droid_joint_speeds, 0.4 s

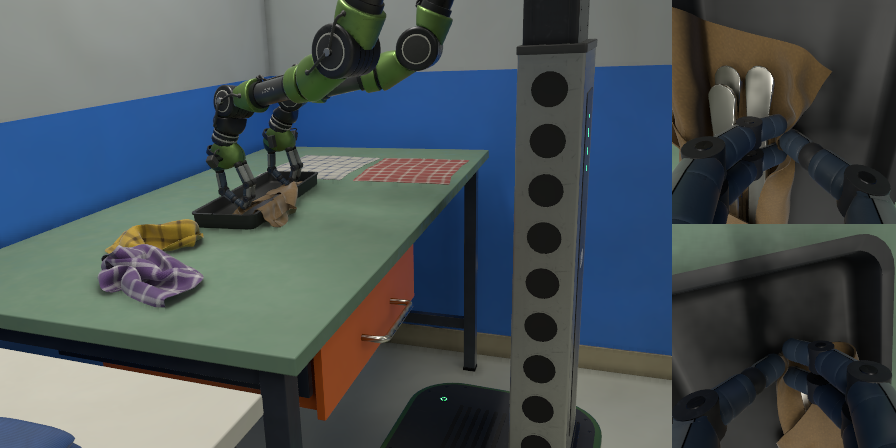R joints -8 17 63 -6 -47 -170, 588 -156 822, -14 -1 -99, -99 -1 14, 0, tips 0 -8 145, 12 8 147, -12 6 147. L joints -15 22 57 -9 -56 -158, 572 94 830, -28 -1 -96, 96 6 -28, 0, tips 0 6 146, 12 -7 147, -12 -4 147. Torso joints 762. Base. Camera -269 1350 1204, 41 -87 -28, -91 -42 -5

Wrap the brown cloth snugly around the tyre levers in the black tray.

[0.00, 0.00, 0.00, 0.00, 0.00, 0.00, 1.00, 0.000, 0.004, -0.001, 0.000, -0.006, 0.001, 0.000, -0.007, 0.001, 0.00, 0.00, 0.00, 0.00, 0.00, 0.00, 1.00, 0.000, 0.000, 0.000, 0.000, 0.000, 0.000, 0.000, 0.000, 0.000, 0.000, 0.000, 0.000, 0.000]
